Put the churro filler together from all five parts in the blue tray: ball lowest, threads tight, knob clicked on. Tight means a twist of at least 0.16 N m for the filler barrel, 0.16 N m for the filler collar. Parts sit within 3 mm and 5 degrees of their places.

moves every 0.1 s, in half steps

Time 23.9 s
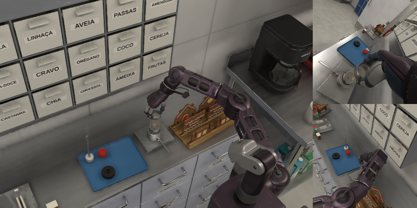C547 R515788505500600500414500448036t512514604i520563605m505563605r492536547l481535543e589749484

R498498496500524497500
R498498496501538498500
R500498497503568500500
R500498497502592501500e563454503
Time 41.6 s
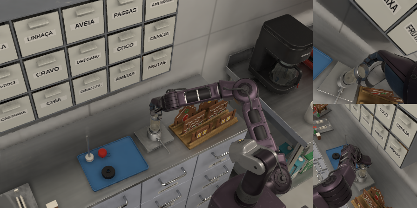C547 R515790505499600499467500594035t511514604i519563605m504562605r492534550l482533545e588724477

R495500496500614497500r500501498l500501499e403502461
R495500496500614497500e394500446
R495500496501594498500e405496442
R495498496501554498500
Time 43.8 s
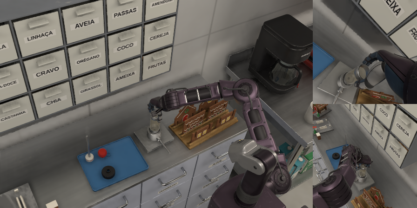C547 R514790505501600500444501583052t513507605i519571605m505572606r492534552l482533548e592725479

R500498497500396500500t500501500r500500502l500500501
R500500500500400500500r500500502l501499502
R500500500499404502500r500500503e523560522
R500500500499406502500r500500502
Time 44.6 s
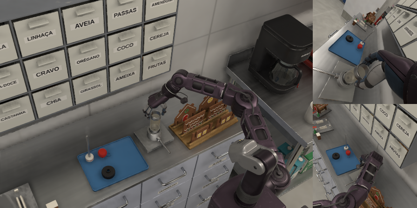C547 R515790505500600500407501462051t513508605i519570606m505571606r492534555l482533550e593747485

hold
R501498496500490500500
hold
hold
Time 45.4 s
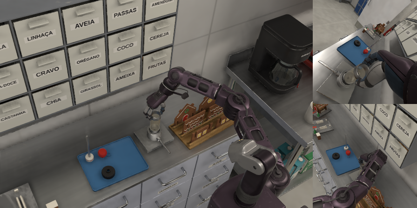C547 R515790505500600500414500448043t513511605i519567606m505567606r492534555l482533550e588749484

R500498497500512500500t500499500i500495500m500494500e514492501
R498498496500518500500i500494500m500494500
R498498496500534500500t501505499i500497499m500497499
R501498498500554500500t502519497i500494499m500493498r500500498l500501498
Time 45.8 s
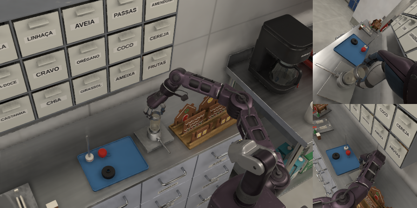C547 R514790505501600500408500460040t512510605i520562606m505562606r492534555l482533550e592747485

R501500498500578500500t503531492i499490497m500489495l500500498e554458503
R500498497502594501500t504532491i499487497m500487495r500500497l501500498
R499498494502598501500t503532491i498484496m499485495l501500498e521414484
R498498493499596502500t503531491r500500498
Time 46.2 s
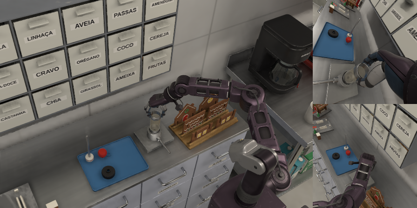C547 R515790505501600500402501517036t512514604i520563605m505562605r492534552l483533548e601736484

R498498493499596502500t504531491r500500498l500500498e477424471
R497498495500596500500r500500498l500500498e467454478
R498498496500600500500e457482486
R495498496500606500500t507531491m500484495r500500498l500500498
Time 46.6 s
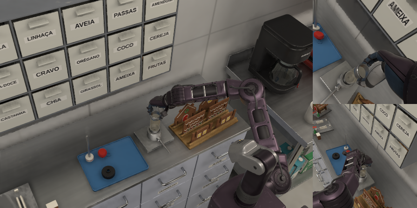C547 R515790505500600499432501573036t510514604i520563605m504562605r492534550l482533546e595726480

R495498496502610501500
R495498496501612498500e409488466
R495498496501614498500r499501498l500501499
R495500496501616498500e396500450
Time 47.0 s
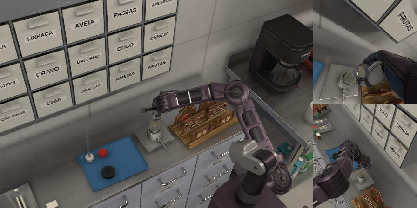C547 R515790505499600499501501600036t511513604i520562605m504562605r492534549l482533544e580724474

R495500496501602498500e401498441
R494498495501562498500
R493498496500524500500
hold
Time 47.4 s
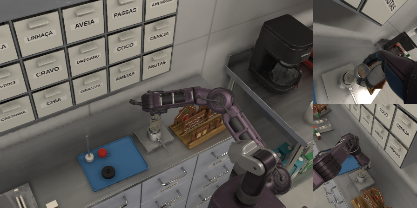C547 R515790505499600500546500589036t510514604i520562605m504562606r491535548l482534544e567724467

R495498496
hold
R497500497
R497500497500500500500
hold
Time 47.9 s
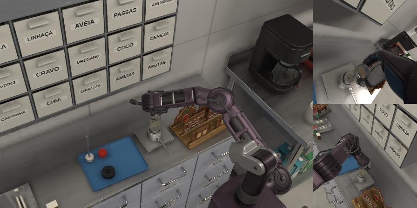C547 R515790505499600500546500589036t511514604i520562605m504562606r491535548l482534544e567724467

Rt507531490r500501499l500501499
hold
Rt504517497i499492499m500492498r500501500
R494498498498500499500t499500500i500499500m500500501r500499501l500499501
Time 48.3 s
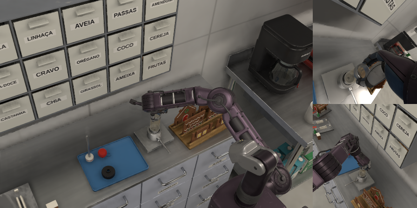C547 R515790505499600501546500589036t512513604i520563605m504562606r491535547l482535543e567724467

R493498496498492499500t499498500i500502500m500502500l500499501
R493498496498482499500t500496500i500504500m500504500
R495500496498460499500t501493500i500509500m500509499r500500502l500500501
R498500496498430499500t502494500m501508499r500500503l501499503
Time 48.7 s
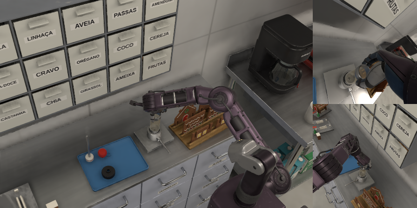C547 R514790505500600500534500594045t511509605i520567606m504567606r491534548l481534544e569723468

R501498496500406500500t501498500i500504500m501505499r500499503e583490540
R502498494500396500500t501501500r500499505l501498503e599512553
R503498497500394500500i500499500m501499500r500500504l500500503
R501500498500396500500l500500503
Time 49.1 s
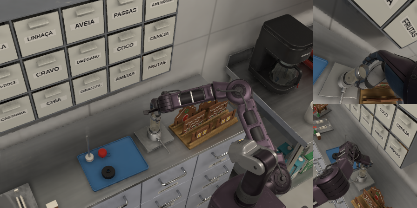C547 R515790505501600500468501595052t512507605i520571606m505571605r492533553l482532548e586723476

R500498497499396502500r500500502
R498498496499396502500
R498498499500398500500r500500501
R500500500500404500500e530550520
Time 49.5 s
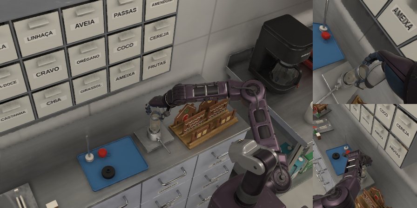C547 R515790504501600500414501552051t512508605i520571606m506571605r492533555l482533549e599731482

R500500500499406502500
R498500499499404502500
R498500499500398500500
R498500499500394500500
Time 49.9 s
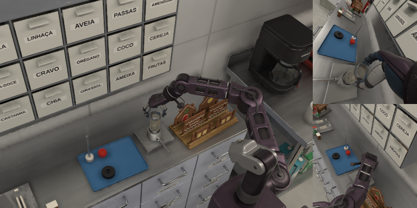C547 R515790505501600500401501489051t512508605i520571606m506571605r492534555l482533550e598744485

R498500496500404500500e424534489
R499500494499442502500
R499498494502476501500
hold
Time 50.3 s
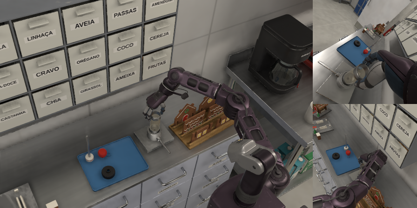C547 R514790505500600499415499447051t512508605i520571606m506571605r492534555l482533550e588748484

hold
hold
hold
R500498497500502500500t500505500i500496500m500495500
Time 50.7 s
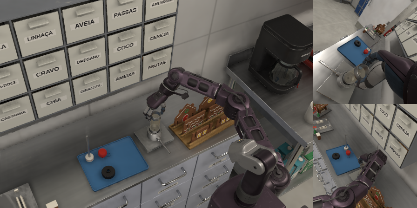C547 R514790505500600500415500447051t512508605i520571606m506571605r492534555l482533550e588748484

R500498497500504500500
Ri500496500m500495500
R500498497501506498500t500504500i500495500m500495500
R500498497500510500500t500499500i500495500m500495500
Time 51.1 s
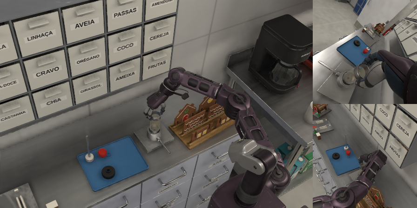C547 R515790505500600500414500449042t512511605i520566606m505565605r492534555l482533550e589748484

R498498496500518500500i500495500m500495500
R500500497500534500500t500501500i500499500m500499500
R501500498501554498500t501514498i500496499m500496498r500500499
R501500498500578500500t502525495i499490497m499490496r500500497l501500498
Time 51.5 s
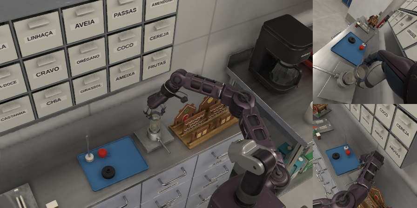C547 R514790505501600500405501470039t512511605i520564606m506563605r492534555l482533550e595746485

R500498497502596501500t503531492i498485496m499485495e548438495
R498498496500600503500t503528492m499485495e522408482
R498498496499596502500t503529492i498484497m500484495r500500498l501500498
R498498496499594502500r500500498e478428474
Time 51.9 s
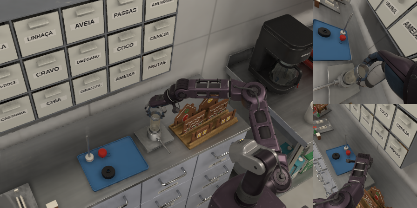C547 R515790505501600500406501533036t512514604i520563605m505563605r492534552l483533547e600731482

R498498496500598500500r500500498l500500498e470458480
R498498496500600500500r500500498l500500498e462484487
R498498496500606500500
R498498496502610501500t504530491r500500498l500501498
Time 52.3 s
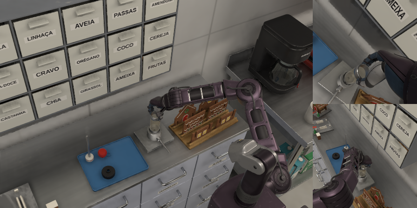C547 R515790505500600499447501585036t511514604i520562605m506563605r492533550l482533545e592725479

R498498496502612501500e411488466
R498498496500614500500
R498500496500614497500i498485496r500501499l500501499e396502450
R497500495500600497500e401500444
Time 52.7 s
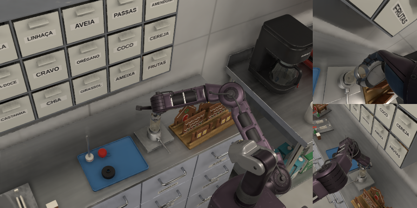C547 R515790505499600500520501598036t511513604i520562605m506562605r492534549l482534544e575724472

R497498495501564498500
R497498495500526500500
Rt507530491r500501499
hold
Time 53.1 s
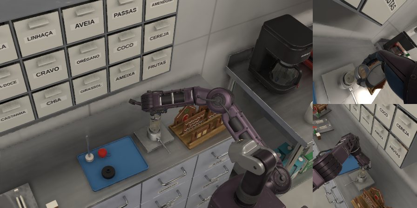C547 R515790505500600500546500589036t510513604i520562605m506562605r492534548l482534543e567724467

Rt506528493i499487497m499486496l500501500
Rt502513498i499494499m500493498
R497498495498498499500t499500500i500501500m500501500r500499501l500499500
R497498495498490499500t499497500i500503500m500503500l500499500
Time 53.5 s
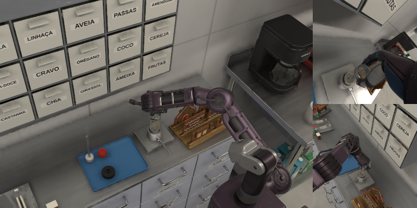C547 R515790505500600500545500589039t510512604i520563605m506564605r492535548l482535543e567724467

R497500495497480500500t500496500i500504500m500504500e512488502
R498500496499454502500t501493500i500508500m500508500r500500502l500500501
R499500494500422500500t502495500i500506500r500500502l501499504e564482529
R501498493500402500500t502498500m500504500r500500504e588498547
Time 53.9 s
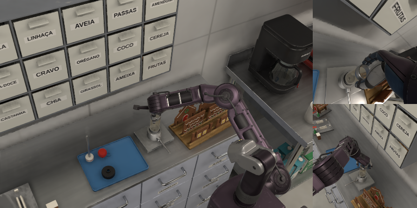C547 R514790505500600500508500600052t511506605i520570606m506571605r492534550l482534545e573721469

R501498496500396500500t502501500e599518553
R501498498500396500500m500499500
R500500497500396500500r500500502l500500501
R500498497500396500500t500501500l500500501
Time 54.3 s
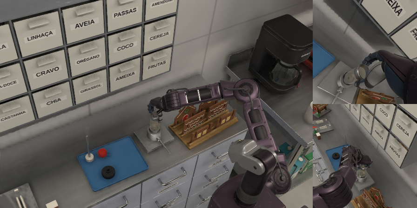C547 R515790505501600500441500581051t513507605i520570605m506571605r492534553l482533547e591725478

R500498497497396500500l500500501
R500500500499400502500r499500502l500500501
R500500500499404502500l500500501e527550520
R498500499500404500500l500500501
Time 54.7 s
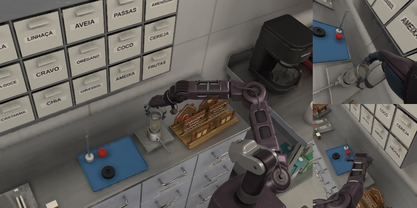C547 R515790505501600500404501526050t512508605i520570605m506571606r491534555l482533549e601734483

R497498497500402500500r500500501l500500501
R498500499500398500500l500500501
R500500497499396502500
R500500497499414502500
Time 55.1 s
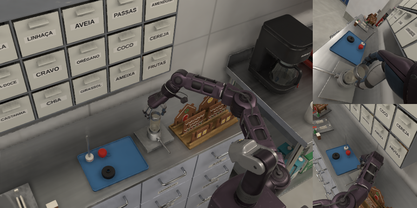C547 R515790505500600500408500460050t512508605i520570605m506571605r491534556l482533550e594747485

R499500494499450502500
hold
R501498496501496498500
hold
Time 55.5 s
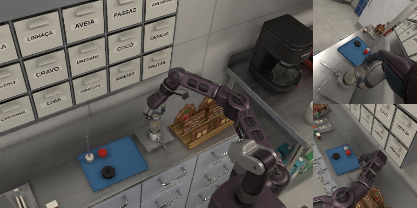C547 R515790505500600499415500447050t512508605i520570605m506571605r491534556l482533550e588749484

hold
R498500499500502500500t500505500i500496500m500495500
R500500497500504500500i500495500
R500500497502504501500t500505500m500495500
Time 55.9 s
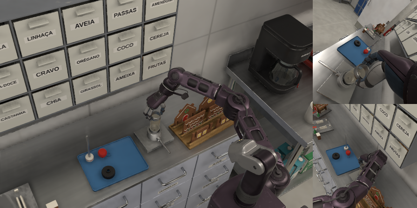C547 R515790505500600499414500448043t512511605i520567605m505567606r491534556l482533550e588749484

R500498497503506500500t500504500i500495500m500494500
R500498497501510498500t500499500i500495500m500494500
R498498496500518500500i500499500m500494500e517490504
R500498497500534500500t501511498i499495499m500496498r500500499
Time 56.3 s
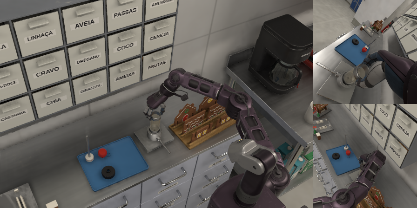C547 R514790505500600500410500456040t512510605i520564606m506562606r491534556l482533550e590748484

R501498498500554500500t502524495i499491498m499492497r500500497l501500498
R503498497500578500500t504533491i498486497m499489495e554460503
R501498496502594501500t504530492m499488496
R499498494502602501500t504530491i498483496m500485495r500500498l501500498
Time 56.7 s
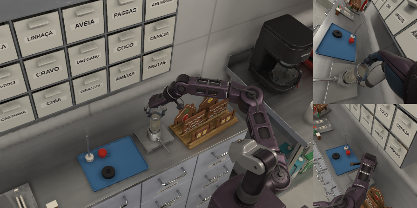C547 R515790505501600500400501509036t512515604i520563605m505562605r492534553l482533548e600741485

R497498495499600502500r500500498e496414476
R497498495499600502500r500500498l500500498e476428475
R497498495500600500500r500500498l500500498
R497498495500602500500
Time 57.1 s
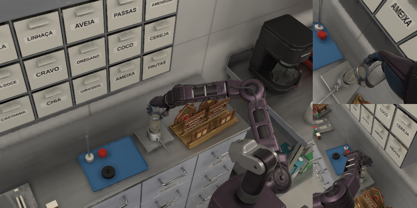C547 R515791505500600499428501570035t510515604i520563605m505562605r492534550l482533546e597727481

R497498495502608501500t507530491r500500498l500500498e435482478
R495498496503612500500
R495498496501614498500
R495498496501614498500r500501498l500501499e404504462
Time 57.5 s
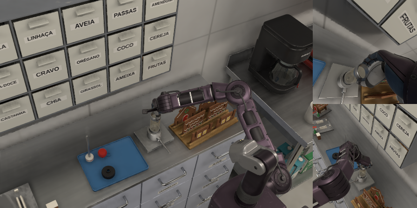C547 R515791505499600499495501600035t510514604i520562605m505562605r492534549l482533544e583725476

R495500496501614498500e394502449
R495498496501594498500e405494442
R495498496500554500500t508531490r500501499l500501499
R494498498500520500500
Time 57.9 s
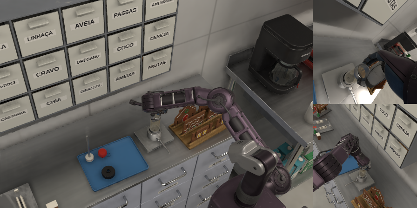C547 R515791505499600500545500589035t510514604i520563605m505562605r492535547l482535543e567724467

hold
hold
R497500497
hold
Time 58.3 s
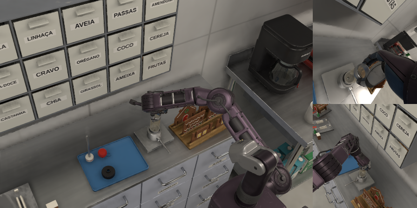C547 R515791505499600500546500589035t511514604i520563605m505562605r492535547l482535543e567724467

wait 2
R494498498t507528492i499486497m499487496r500501500
R493498496500496500500t503513498i499493499m500494499
R493498496500486500500t500499500i500501500m500501500r500499500
R494498498498472499500t500497500i500502500m501502500r500499500
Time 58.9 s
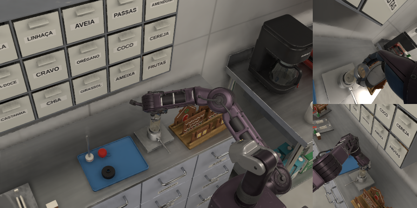C547 R515791505499600500543500590037t511513604i520564606m505563606r492536547l482535543e568724467

R494498498498442499500t500496500i500504500m501504500
R495500496498412499500t501492500i500509500m501508500r500500502l500500501
R499500494500396500500t501494500i500507500m500508500r500499505l500498504e594504549
R501498496500392500500t501497500i500503500m500505500r500499504l500499503
